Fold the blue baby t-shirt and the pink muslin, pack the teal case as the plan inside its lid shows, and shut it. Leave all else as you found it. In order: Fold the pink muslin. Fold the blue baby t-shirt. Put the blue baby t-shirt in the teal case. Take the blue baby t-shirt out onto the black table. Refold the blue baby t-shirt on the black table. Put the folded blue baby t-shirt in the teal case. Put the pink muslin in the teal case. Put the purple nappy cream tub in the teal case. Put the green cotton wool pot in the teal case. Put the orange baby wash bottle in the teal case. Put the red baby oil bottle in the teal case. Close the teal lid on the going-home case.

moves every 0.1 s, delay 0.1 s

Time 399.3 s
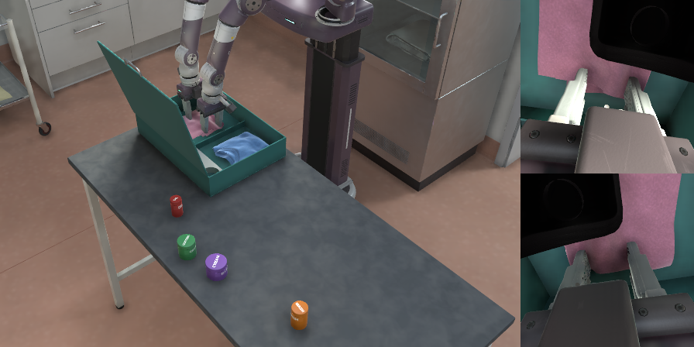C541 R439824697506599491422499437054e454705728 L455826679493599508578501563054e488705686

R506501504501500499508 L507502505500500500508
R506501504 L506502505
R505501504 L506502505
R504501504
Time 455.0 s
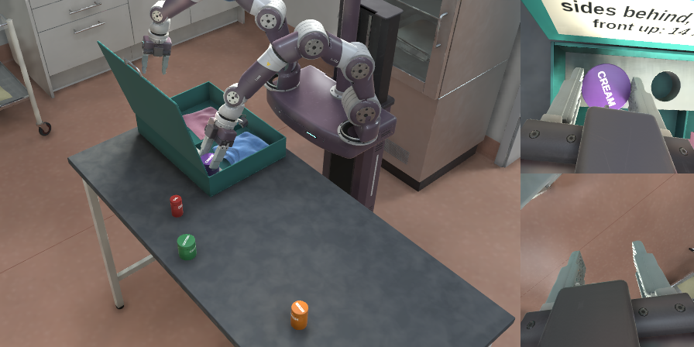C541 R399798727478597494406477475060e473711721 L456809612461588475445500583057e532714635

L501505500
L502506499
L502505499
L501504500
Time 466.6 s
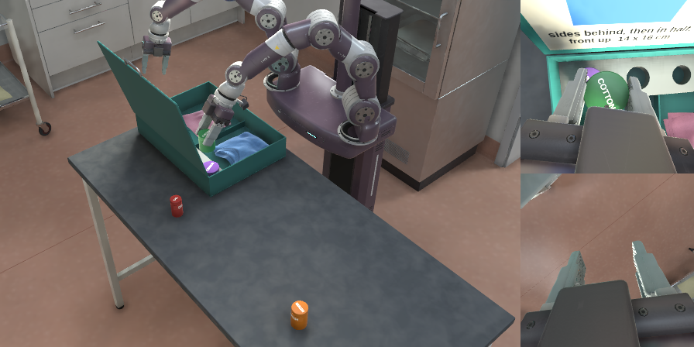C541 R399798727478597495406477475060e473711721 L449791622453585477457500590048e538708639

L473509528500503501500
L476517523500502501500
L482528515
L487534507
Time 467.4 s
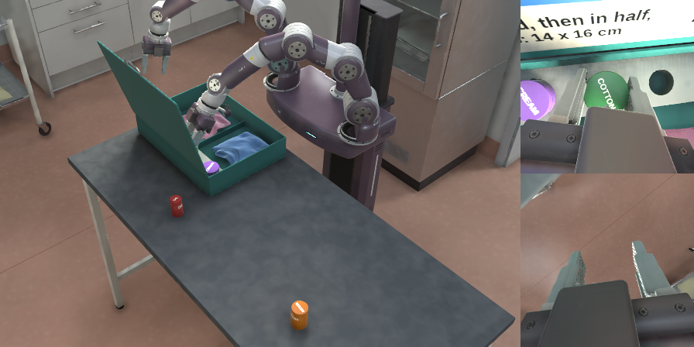C541 R399798727478597494406477475060e473711721 L437809632451585479460500592048e524720643

hold
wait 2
L502500500
L502502500
L503503500
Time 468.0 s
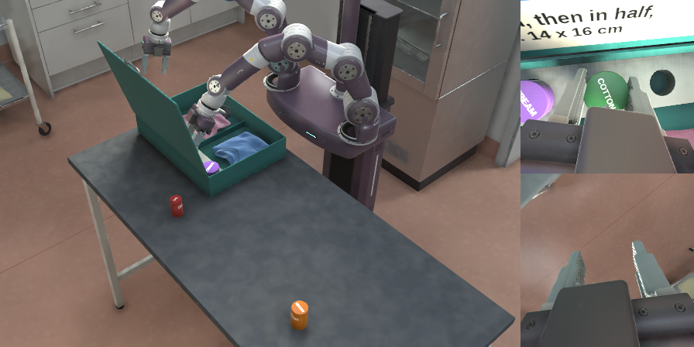C541 R399798727478597494406478475060e473711721 L437810632451585479460500592048e523721643

L503504500
L502505500
L501505500
L501504500
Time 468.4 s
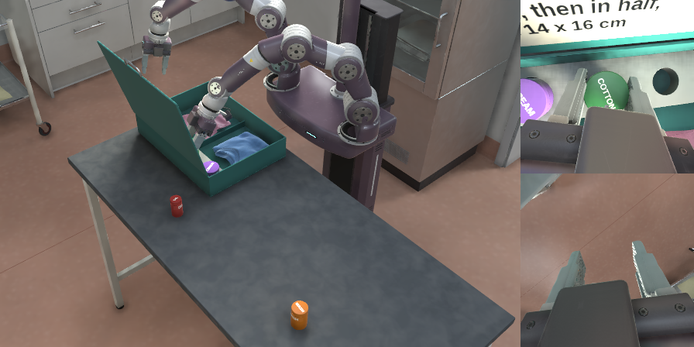C541 R399798727478597494406478475060e473711721 L438812632452585479460500592048e523722643

L501502500
hold
hold
hold
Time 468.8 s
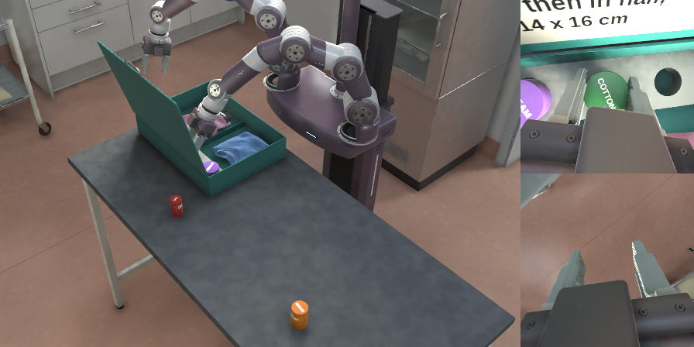C541 R399798727478597494406478475060e473711721 L438813632451585479460500592048e522722643

L502501499
L502503499
L501505500
L501506500
L501506500
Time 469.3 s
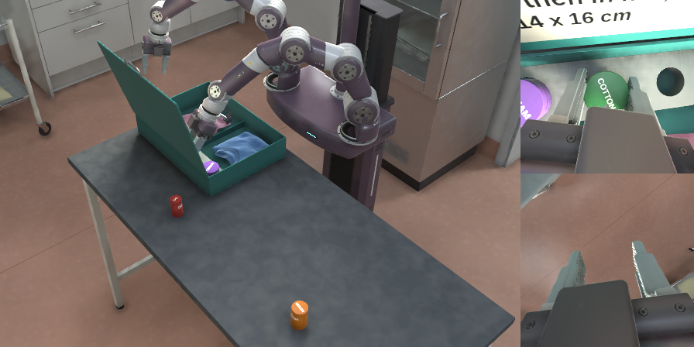C541 R399798727478597494406478475060e473711721 L438815632452585479460500592048e522723643

L501506500
L501505500
L501503500
L502501500
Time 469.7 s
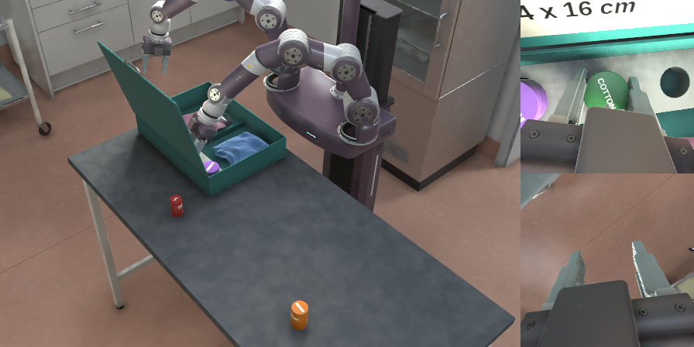C541 R399798727478597494406478475060e473711721 L438817632452585479460500592048e521725643

hold
hold
hold
L501500500500500500510
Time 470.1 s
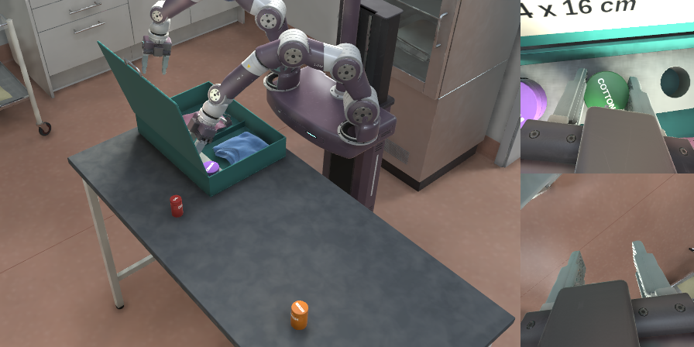C541 R399798727478597494406478475060e473711721 L438817632451585479460500592048e521725643

L501500500500500500514
L501498500
L502497500
L502491500
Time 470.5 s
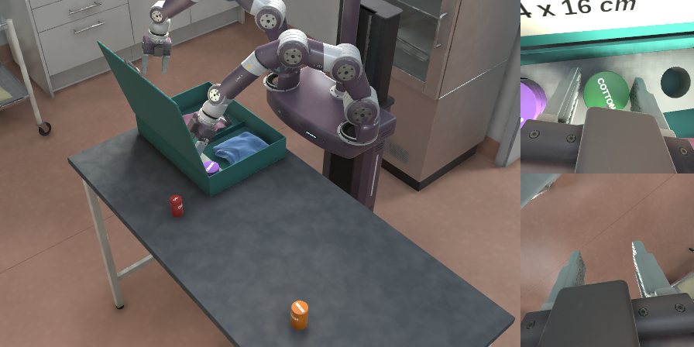C541 R399798727478597494406478475060e473711721 L438817632451585479460500592062e521725643

L503484501
L505475501
L508470501500499500503
L511468500
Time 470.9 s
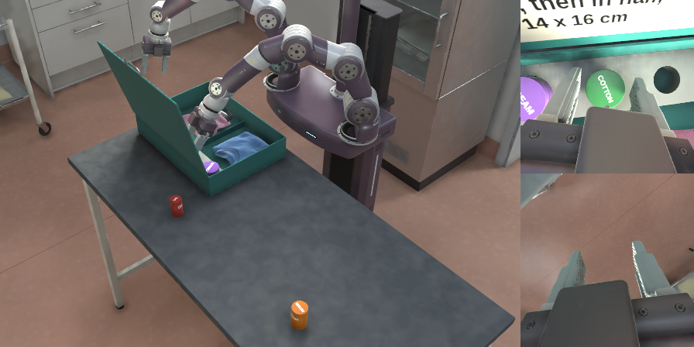C541 R399798727478597494406478475060e473711721 L439808632451585479460500591063e525719643

L512469499500498499500
L511475498
L508483499500498500500
L505491499
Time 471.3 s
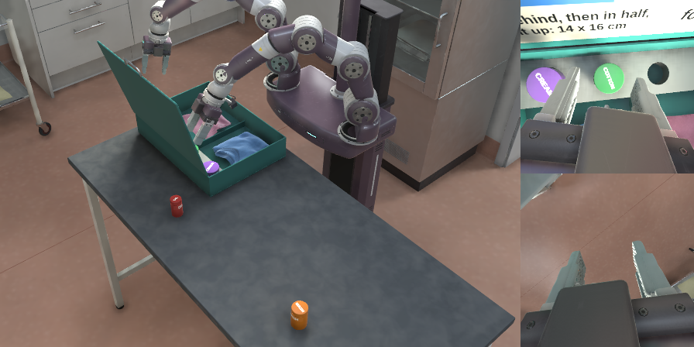C541 R399798727478597494406478475060e473711721 L443798632452585477458500591065e531713643

hold
hold
hold
L509498491500499500500
L517496480500497500500
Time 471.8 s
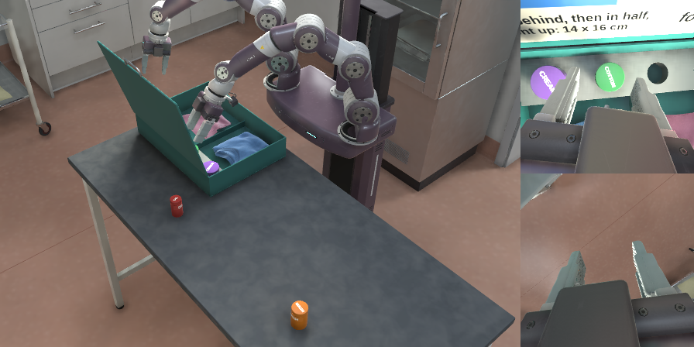C541 R399798727478597494406478475060e473711721 L444797632452585477457500590065e533712642

L525494470500495500500
L531494463500494500503
L534494459499494501500
L535494458499494500500
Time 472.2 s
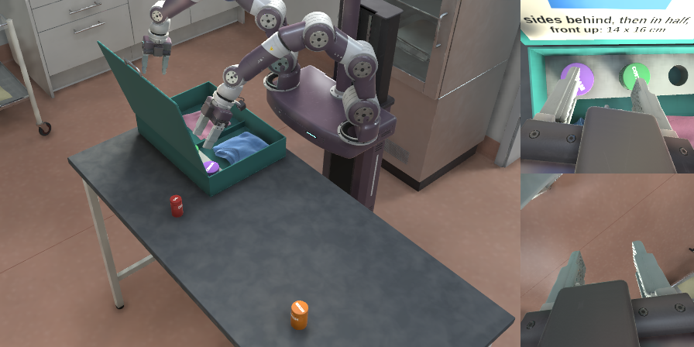C541 R399798727478597494406478475060e473711721 L456795616453584473450500587068e542708638

L534494459499493500500
L533494459499493500500
L533495458499493500500
L531496456499493500500
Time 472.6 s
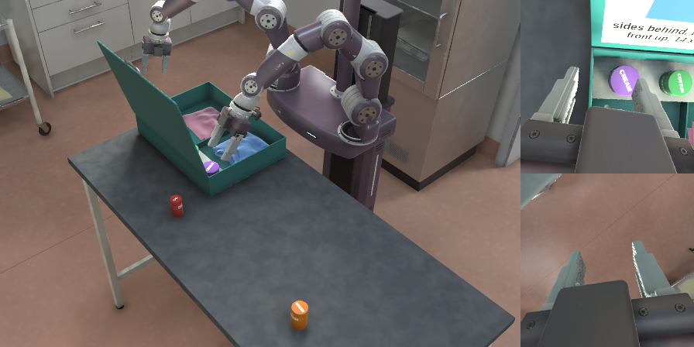C541 R399798727478597494406478475060e473711721 L468793601455584469443500582068e551705634

L529498454499492500500
L528500454499492500500
L527500452499492500500
L526501452499491500500
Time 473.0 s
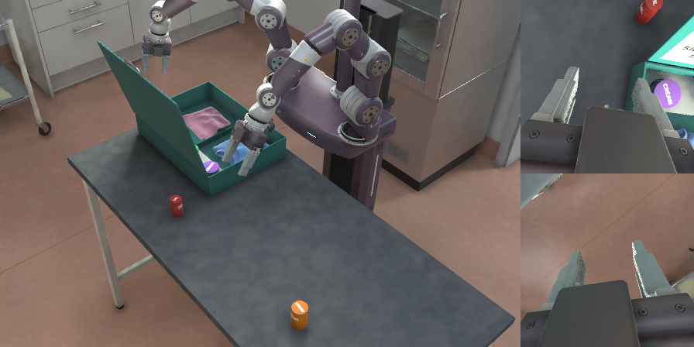C541 R399798727478597494406478475060e473711721 L480793583458583464435500576068e554703629

L525501451498491500500
L526501452498491500500
L526501451498492501500
L526501451498492501500
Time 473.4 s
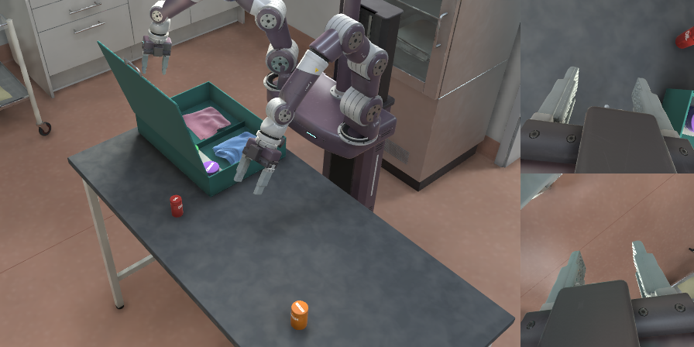C541 R399798727478597494406478475060e473711721 L490794563462583459426500568068e554704622

L526501451499491500500
L526500451499491500500
L526500451498491501500
L527500451498492501500
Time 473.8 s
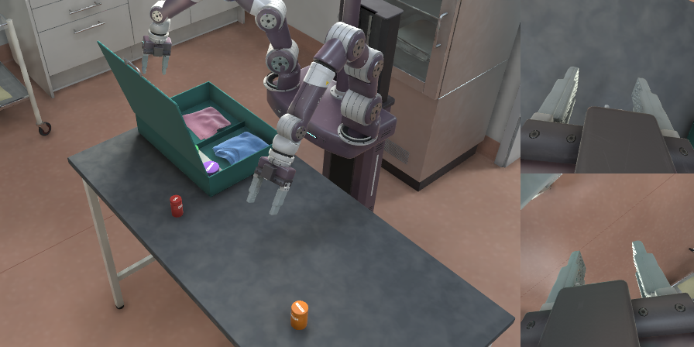C541 R399798727478597494406478475060e473711721 L500795543467582454419500558068e554706613

L527501451498492501500
L526501451498491501500
L526501452498491500500
L526502452499492500500
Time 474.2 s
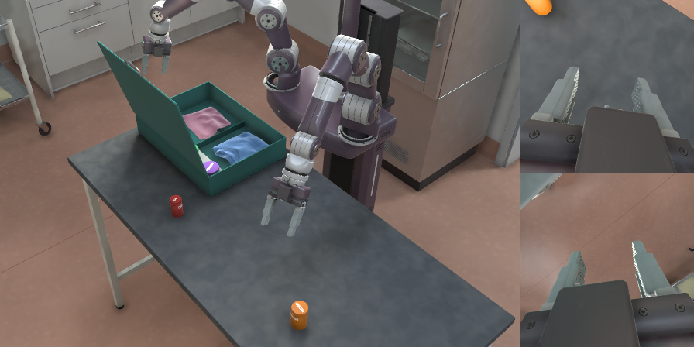C541 R399798727478597494406477475060e473711721 L510796523472581448412500548068e555710602

L523504452499492501500
L520508452498492501500
L516512452498493500500
L512516453499495500500
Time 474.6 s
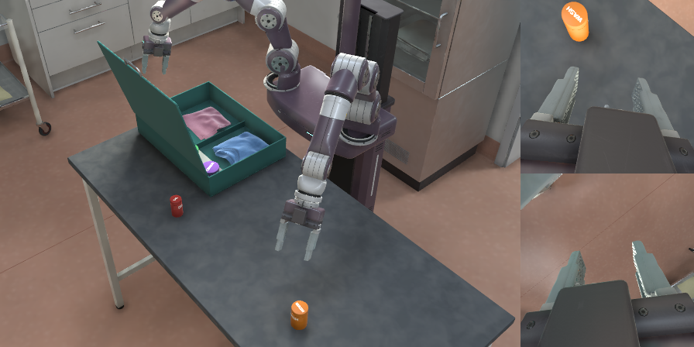C541 R399798727478597494406477475060e473711721 L519799503477580445408500538068e555719590

L509519453499496500500
L507520454499496500500
L504517463
L503512475498498500500
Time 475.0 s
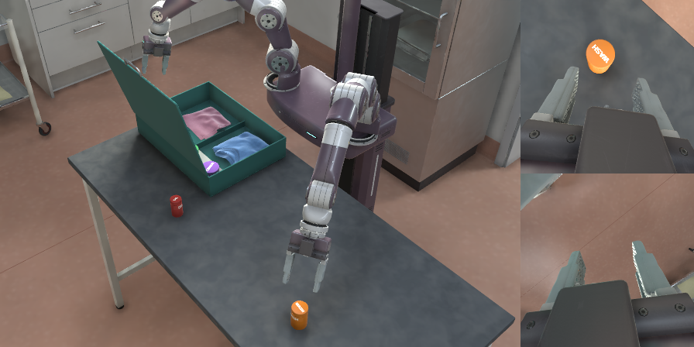C541 R399798727478597494406477475060e473711721 L523807484480581444406500533068e554734576

L501505488
hold
L500498500
hold
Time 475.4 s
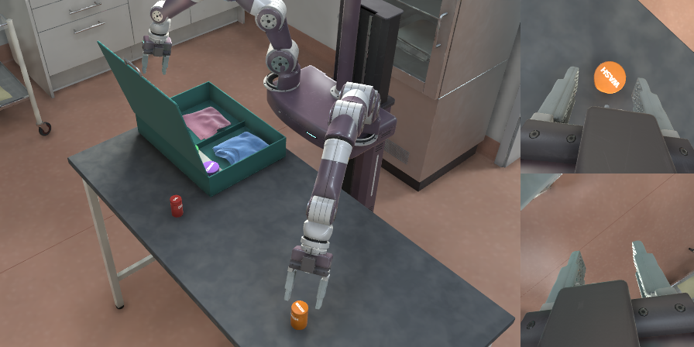C541 R399798727478597494406477475060e473711721 L523810480481580443405500532068e554737574

L500500500500500500497
L500502499
L499505497500500500497
L498510495
